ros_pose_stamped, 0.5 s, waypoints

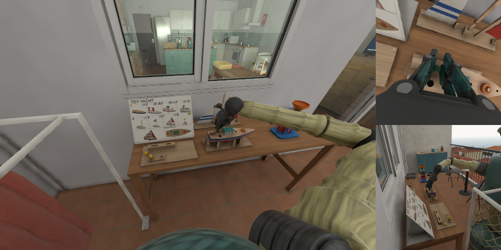R 622 -493 141, 51 -14 -85, -27 -96 0, 17. Camera 128 -39 620, 72 -35 -60, -43 -90 0
pose: {position: {x: 0.6216, y: -0.4930, z: 0.1410}, orientation: {x: 0.953, y: -0.129, z: 0.270, w: 0.036}}
gripper: {position: 0.0167}

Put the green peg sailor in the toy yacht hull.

pose: {position: {x: 0.6214, y: -0.4916, z: 0.1361}, orientation: {x: 0.953, y: -0.130, z: 0.270, w: 0.036}}
gripper: {position: 0.0000}
